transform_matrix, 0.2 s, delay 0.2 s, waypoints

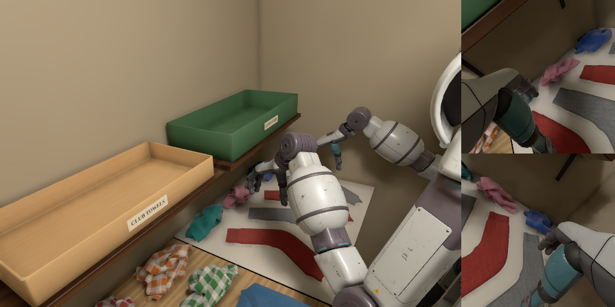R 502 -366 907, 0 0 -100, 100 6 0, 107, tips 22 -4 153, 30 123 155, 6 122 155. L 540 51 950, 1 0 -100, -99 11 -1, 106, tips 22 3 154, 30 -121 155, 6 -125 154. Base. Camera 81 824 1518, 57 -71 -41, -79 -61 -5
right matrix: -0.059 0.998 -0.005 0.502 0.998 0.059 0.000 -0.366 0.001 -0.005 -1.000 0.907; gripper: 0.107; thumb: 0.022 -0.004 0.153; index: 0.030 0.123 0.155; middle: 0.006 0.122 0.155
left matrix: -0.105 -0.994 0.006 0.540 -0.994 0.105 0.005 0.051 -0.005 -0.006 -1.000 0.950; gripper: 0.106; thumb: 0.022 0.003 0.154; index: 0.030 -0.121 0.155; middle: 0.006 -0.125 0.154
base: 0.000 0.000 0.000

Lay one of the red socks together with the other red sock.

right matrix: -0.093 0.996 0.001 0.522 0.996 0.093 0.006 -0.350 0.006 0.002 -1.000 0.902; gripper: 0.102; thumb: 0.021 -0.003 0.153; index: 0.030 0.119 0.155; middle: 0.006 0.118 0.155
left matrix: -0.148 -0.989 0.000 0.519 -0.989 0.148 -0.002 0.030 0.002 0.000 -1.000 0.945; gripper: 0.103; index: 0.030 -0.120 0.155; middle: 0.006 -0.120 0.154
